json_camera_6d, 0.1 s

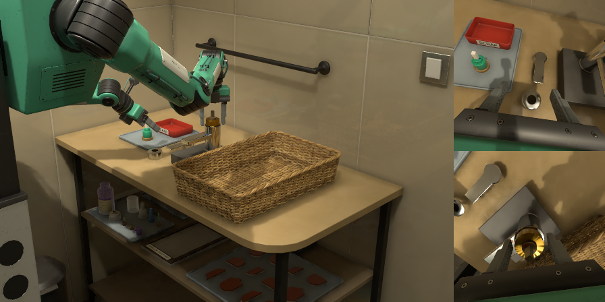R -48 -102 1959, 0 93 36, 98 -8 20, 62. L -273 -90 2009, 53 49 70, 67 26 -69, 76. Base. Camera 771, 0 -93 -37
{"right": {"position": [-0.048, -0.102, 1.959], "rotation": [-0.218, -0.351, 0.911, 0.976, -0.078, 0.203], "gripper": 0.062}, "left": {"position": [-0.273, -0.090, 2.009], "rotation": [0.517, -0.834, 0.191, 0.674, 0.260, -0.691], "gripper": 0.076}, "base": [0.000, 0.000, 0.000]}

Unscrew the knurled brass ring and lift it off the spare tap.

{"right": {"position": [-0.048, -0.102, 1.959], "rotation": [-0.218, -0.350, 0.911, 0.976, -0.078, 0.204], "gripper": 0.022}, "left": {"position": [-0.273, -0.090, 2.009], "rotation": [0.518, -0.833, 0.193, 0.674, 0.259, -0.692], "gripper": 0.076}, "base": [0.000, 0.000, 0.000]}
